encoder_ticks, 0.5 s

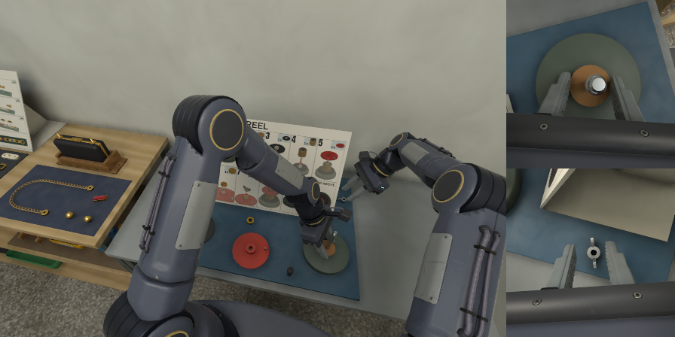R joints 1 64 -8 52 14 77 57, 597 -148 68, -21 45 -87, 91 42 0, 34. L joints -22 54 5 102 17 28 87, 393 -99 54, -13 -48 -86, -97 26 0, 46. Torso joints 517. Base. Camera 49 22 728, 63 19 -75, 29 -96 0
2058,2775,1953,2645,2207,2925,2698,34,1796,2658,2102,3214,2236,2366,3033,46,517,0,0,2048

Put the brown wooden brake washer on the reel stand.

2058,2776,1953,2645,2207,2925,2698,34,1790,2659,2096,3211,2234,2371,3039,59,516,0,0,2048
